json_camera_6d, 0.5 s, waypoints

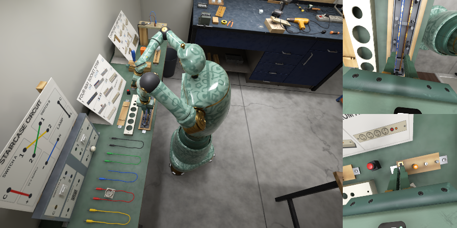R -300 -248 1390, -42 48 77, 8 -83 56, 5. L -176 -18 1228, -6 55 83, 98 18 -5, 22. Base. Camera 1085, 6 -56 -83
{"right": {"position": [-0.300, -0.248, 1.390], "rotation": [-0.906, -0.290, -0.308, 0.075, -0.827, 0.556], "gripper": 0.005}, "left": {"position": [-0.176, -0.018, 1.228], "rotation": [0.175, -0.814, 0.554, 0.983, 0.178, -0.048], "gripper": 0.022}, "base": [0.000, 0.000, 0.000]}

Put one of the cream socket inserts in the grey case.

{"right": {"position": [-0.193, -0.201, 1.341], "rotation": [-0.907, -0.288, -0.307, 0.076, -0.828, 0.555], "gripper": 0.000}, "left": {"position": [-0.227, 0.112, 1.132], "rotation": [0.619, -0.634, 0.463, 0.783, 0.541, -0.305], "gripper": 0.043}, "base": [0.000, 0.000, 0.000]}
